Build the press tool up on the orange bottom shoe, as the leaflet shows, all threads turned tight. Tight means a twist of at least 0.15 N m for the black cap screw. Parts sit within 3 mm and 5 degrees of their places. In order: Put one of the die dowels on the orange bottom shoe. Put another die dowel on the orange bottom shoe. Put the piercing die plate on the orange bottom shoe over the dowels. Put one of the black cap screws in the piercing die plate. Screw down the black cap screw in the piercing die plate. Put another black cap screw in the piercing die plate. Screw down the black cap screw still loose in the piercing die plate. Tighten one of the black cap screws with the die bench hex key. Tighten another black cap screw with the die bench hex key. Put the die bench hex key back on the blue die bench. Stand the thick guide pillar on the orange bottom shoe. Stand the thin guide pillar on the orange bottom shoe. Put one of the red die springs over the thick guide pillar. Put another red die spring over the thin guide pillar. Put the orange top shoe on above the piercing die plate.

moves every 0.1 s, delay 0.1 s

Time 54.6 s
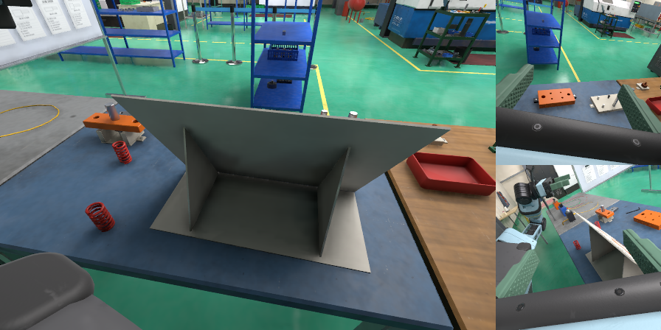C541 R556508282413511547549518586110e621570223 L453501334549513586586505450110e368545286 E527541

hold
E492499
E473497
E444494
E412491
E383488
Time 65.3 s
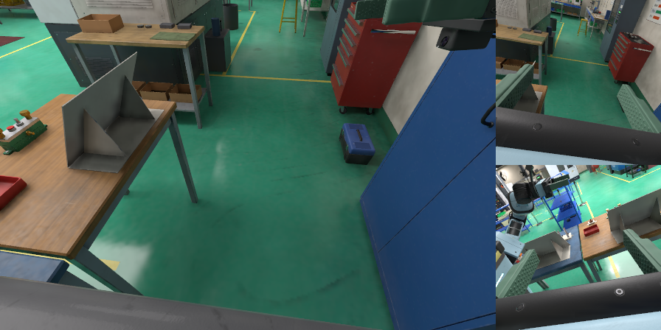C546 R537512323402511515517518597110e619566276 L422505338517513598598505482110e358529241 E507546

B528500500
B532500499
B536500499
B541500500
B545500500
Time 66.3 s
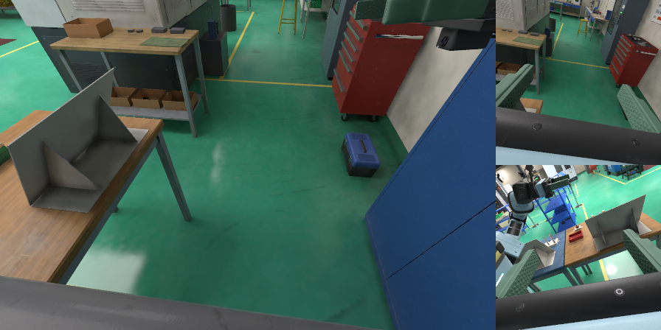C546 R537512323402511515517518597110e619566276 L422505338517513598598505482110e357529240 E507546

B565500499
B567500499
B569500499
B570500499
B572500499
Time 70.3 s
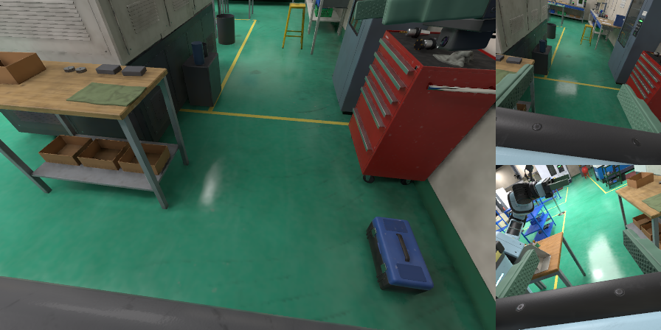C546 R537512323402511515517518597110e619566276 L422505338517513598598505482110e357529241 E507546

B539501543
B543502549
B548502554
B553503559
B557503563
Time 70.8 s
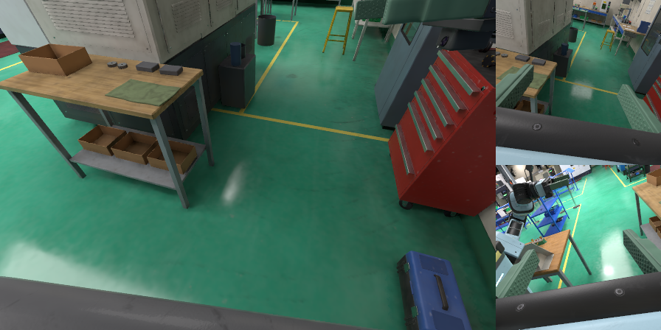C546 R537512323402511515517518597110e619566276 L422505338517513598598505482110e357529241 E507546

B560504567
B564504572
B566505575
B568505577
B571505579
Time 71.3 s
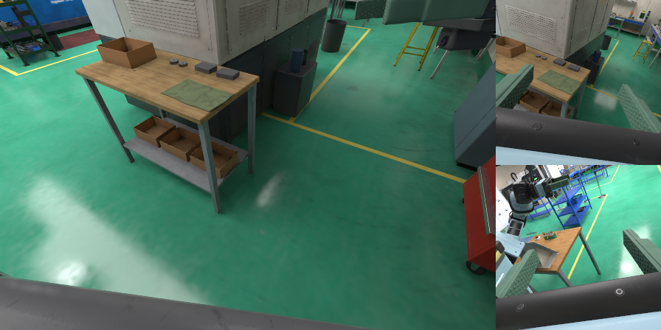C546 R537512323402511515517518597110e617566283 L422505338517513598598505482110e357529240 E507546

B573505581
B574506582
B574506583
B573506583
B573506583
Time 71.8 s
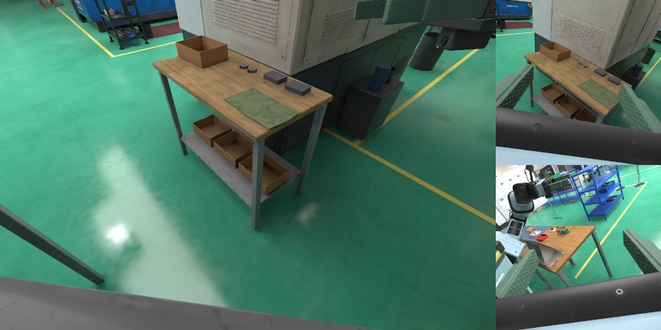C546 R537512323402511515517518597110e617566283 L422505338517513598598505482110e357529240 E507546

B572505581
B571505579
B569505578
B567505575
B564504572
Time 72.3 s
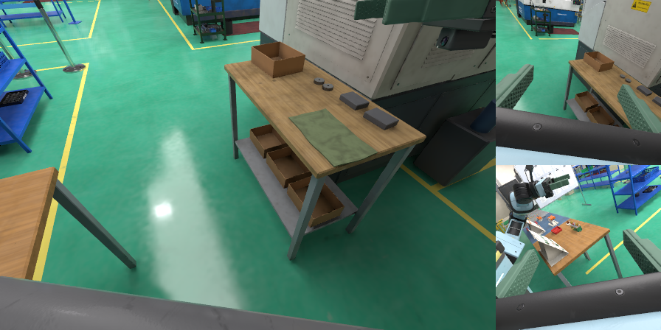C546 R537512323402511515517518597110e618566276 L422505338517513598598505482110e357529240 E507546

B561504568
B558503565
B554503560
B549502555
B544502550
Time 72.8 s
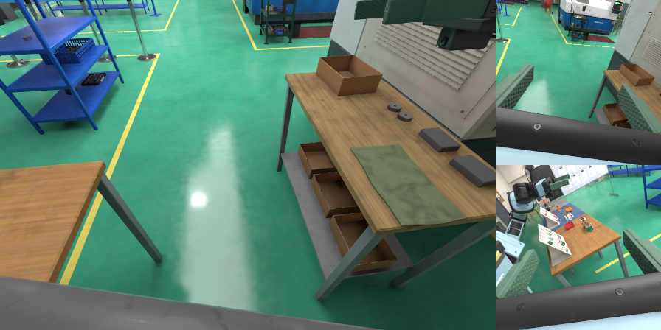C546 R537512323402511515517518597110e619566275 L422505338517513598598505482110e357529240 E507546

B539502544
B535501539
B529501532
B523501526
B517500520
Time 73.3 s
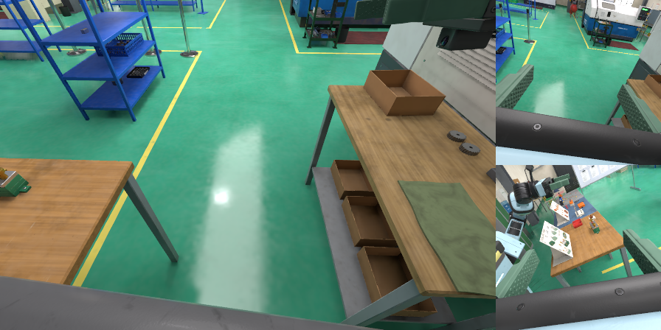C546 R537512323402511515517518597110e619566275 L422505338517513598598504482110e357529240 E507546

B512500513
B506500506
hold
hold
hold
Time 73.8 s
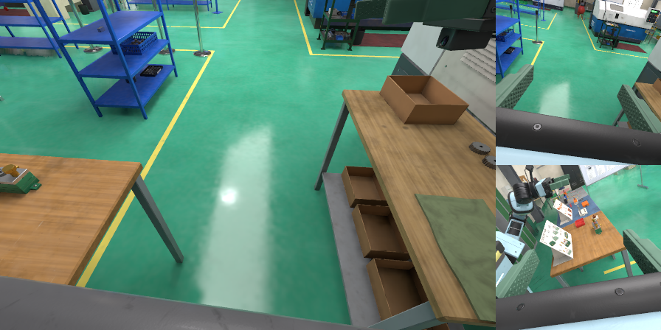C546 R537512323402511515517518597110e619566275 L422505338517513598598504482110e357529240 E507546

hold
hold
hold
B504500500
B510501500
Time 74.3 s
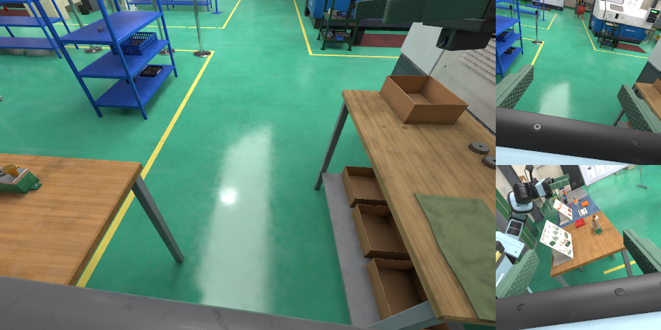C546 R537512323402511515517518597110e619566276 L422505338517513598598505482110e357529240 E507546

B518501500
B525501501
B531502501
B536502501
B542502501
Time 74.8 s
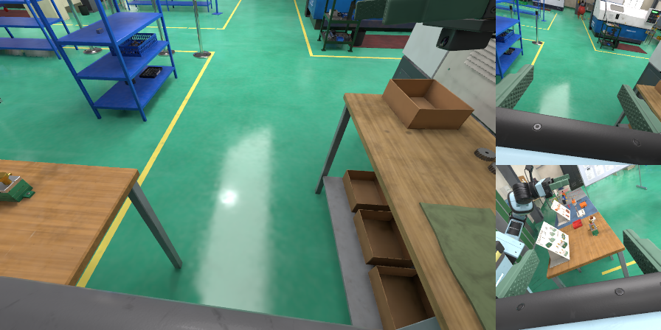C546 R537512323402511515517518597110e619566276 L422505338517513598598505482110e357529240 E507546

B547503501
B552503501
B557503501
B561503502
B564504502
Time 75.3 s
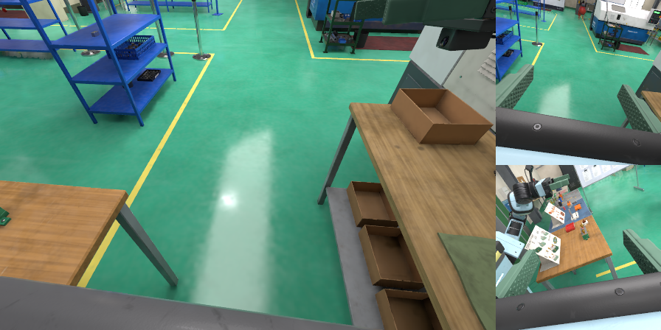C546 R537512323402512515517518597110e619566276 L422505338517513598598504482110e358529240 E507546

B567504502
B570504501
B572504501
B573504502
B573504502
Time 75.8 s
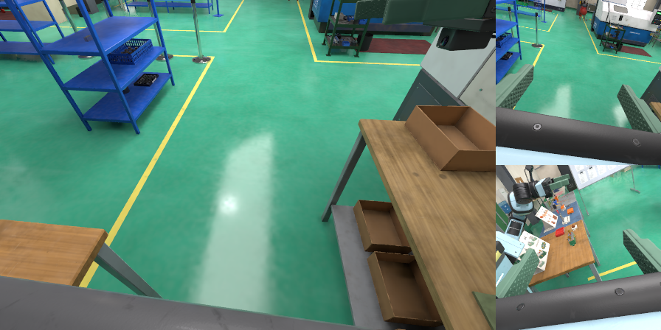C546 R537512323402512515517518597110e619566280 L422505338517513598598504482110e358529244 E507546

B573504502
B572504502
B571504502
B570504501
B567504501
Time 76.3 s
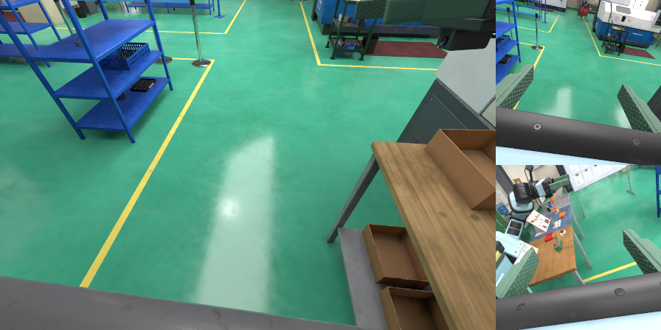C546 R537512323402511515517518597110e619566276 L422505338517513598598505482110e357529240 E507546

B563504502
B560503502
B556503501
B551503501
B546503501
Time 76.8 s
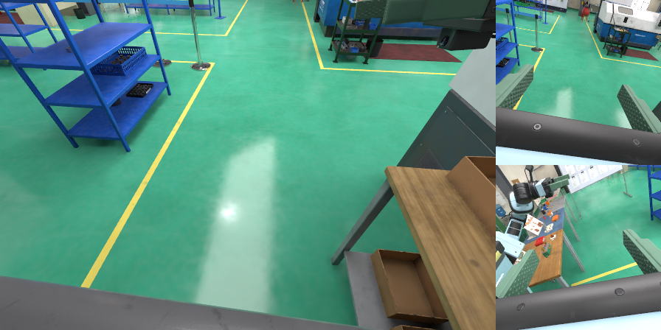C546 R537512323402511515517518597110e619566275 L422505338517513598598505482110e357529240 E507546

B541502501
B535502501
B529502501
B523501500
B516500500
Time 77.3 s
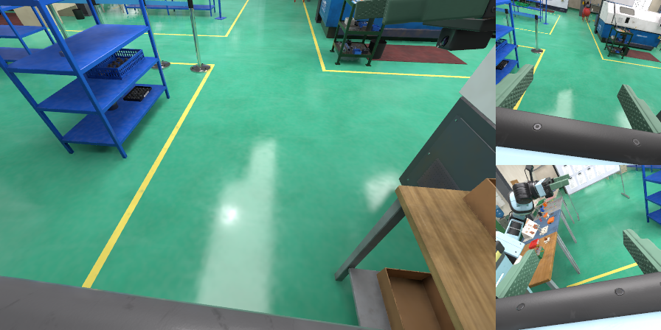C546 R537512323402511515517518597110e619566275 L422505338517513598598505482110e357529240 E507546

B509500500
B504501501
B503500503
B507500508
B513500512
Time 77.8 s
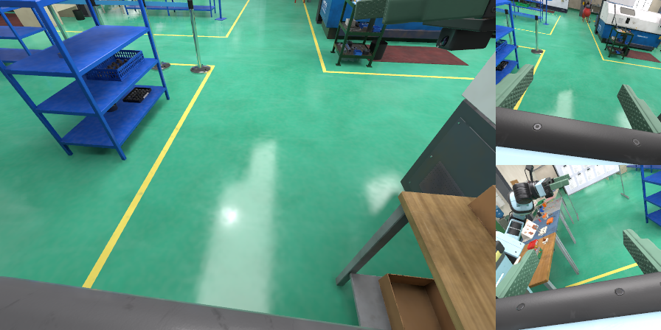C546 R537512323402511515517518597110e619566276 L422505338517513598598505482110e358529240 E507546

B519500517
B524501522
B529501526
B534501530
B538501535
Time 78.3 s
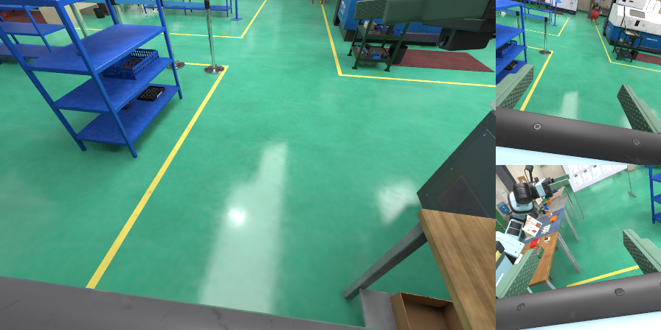C546 R537512323402511515517518597110e619566276 L422505338517513598598505482110e357529240 E507546

B542501540
B546502543
B549502546
B553503550
B557503554
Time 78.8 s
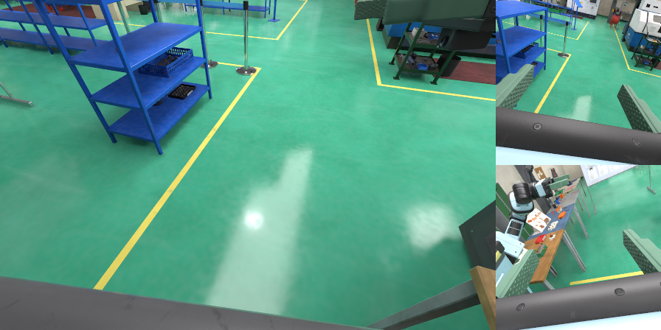C546 R537512323402511515517518597110e619566276 L422505338517513598598505482110e357529240 E507546

B560503556
B563503559
B566504562
B569504564
B570504565
